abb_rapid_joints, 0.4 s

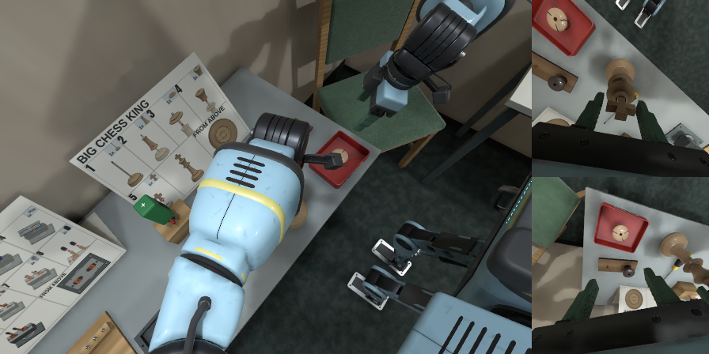R joints 113 35 -85 128 -103 85 -114, 414 -75 252, 30 16 -94, -46 89 1, 72. L joints -43 143 61 114 105 -71 96, 435 166 224, 0 0 -100, -44 90 1, 51. Torso joints 454. Base. Camera 297 295 762, 33 -21 -92, -75 -65 -12
T_ROB_R: MoveAbsJ [112.6,34.7,-85.0,127.6,-103.2,85.1,-114.1], vmax, fine, tool0;
T_ROB_R: g_MoveTo 72.2;
T_ROB_L: MoveAbsJ [-42.6,143.4,61.1,114.3,105.3,-71.1,95.6], vmax, fine, tool0;
T_ROB_L: g_MoveTo 50.8;
Set_torso [454.4];
Set_base [0.0,0.0,0.0];

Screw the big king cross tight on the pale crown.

T_ROB_L: MoveAbsJ [-42.6,143.5,61.0,114.2,105.4,-71.1,96.4], vmax, fine, tool0;
T_ROB_L: g_MoveTo 23.8;
Set_base [0.0,-0.1,0.0];
